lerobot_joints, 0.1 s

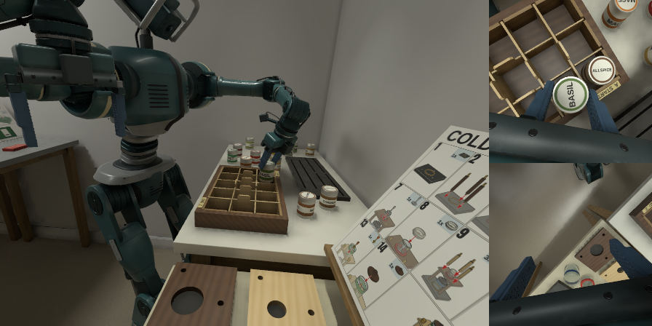R joints 108 93 -76 133 -68 113 -120, 259 -361 263, -1 0 -100, 26 97 0, 110. L joints 91 25 -100 87 107 -100 39, 416 126 104, -39 17 -90, 39 92 0, 48. Torso joints 425. Base. Camera 649 -575 347, -39 86 -32, 90 43 5
{"right_j1.pos": 107.7, "right_j2.pos": 92.8, "right_j3.pos": -76.2, "right_j4.pos": 133.0, "right_j5.pos": -67.7, "right_j6.pos": 113.4, "right_j7.pos": -120.2, "right_grip.pos": 100, "left_j1.pos": 91.1, "left_j2.pos": 24.9, "left_j3.pos": -100.4, "left_j4.pos": 86.8, "left_j5.pos": 107.2, "left_j6.pos": -100.1, "left_j7.pos": 38.7, "left_grip.pos": 44, "t1.pos": 425.5, "forward.pos": 0.0, "left.pos": 0.0, "turn_left.pos": 0.0}

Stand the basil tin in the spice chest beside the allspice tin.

{"right_j1.pos": 107.7, "right_j2.pos": 92.8, "right_j3.pos": -76.2, "right_j4.pos": 133.0, "right_j5.pos": -67.7, "right_j6.pos": 113.4, "right_j7.pos": -120.2, "right_grip.pos": 100, "left_j1.pos": 88.7, "left_j2.pos": 24.7, "left_j3.pos": -101.2, "left_j4.pos": 86.2, "left_j5.pos": 104.9, "left_j6.pos": -98.0, "left_j7.pos": 38.0, "left_grip.pos": 36, "t1.pos": 425.6, "forward.pos": 0.0, "left.pos": 0.0, "turn_left.pos": 0.0}
